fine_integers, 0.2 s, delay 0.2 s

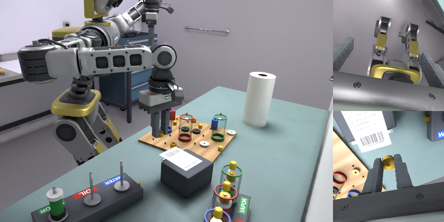R 311 -491 134, 0 0 -100, -76 -65 -1, 20. L 255 115 287, 0 0 -100, 0 -100 0, 110. Base. Camera 311 -1145 476, 2 92 -39, 100 0 5
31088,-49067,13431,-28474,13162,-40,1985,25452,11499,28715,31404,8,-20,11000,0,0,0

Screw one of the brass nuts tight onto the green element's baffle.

24412,-56023,14249,-27770,14690,-3,1152,25450,11506,28718,31407,8,-8,11000,-1,3,4
